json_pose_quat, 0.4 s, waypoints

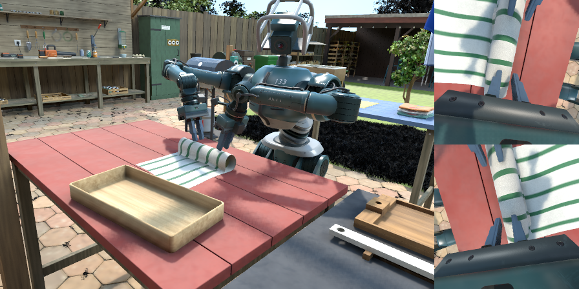R 440 -65 875, 2 35 -94, 100 -1 1, 22. L 439 64 874, 1 -34 -94, -100 1 -2, 22. Base. Camera 1217 791 1222, -68 -66 -31, -71 71 4
{"right": {"position": [0.440, -0.065, 0.875], "rotation": [0.119, -0.698, -0.694, -0.130], "gripper": 0.022}, "left": {"position": [0.439, 0.064, 0.874], "rotation": [0.115, 0.692, -0.701, 0.127], "gripper": 0.022}, "base": [0.000, 0.000, 0.000]}

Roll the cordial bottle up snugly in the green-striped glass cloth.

{"right": {"position": [0.503, -0.066, 0.873], "rotation": [0.120, -0.699, -0.694, -0.128]}, "left": {"position": [0.503, 0.064, 0.871], "rotation": [0.116, 0.692, -0.701, 0.125]}}
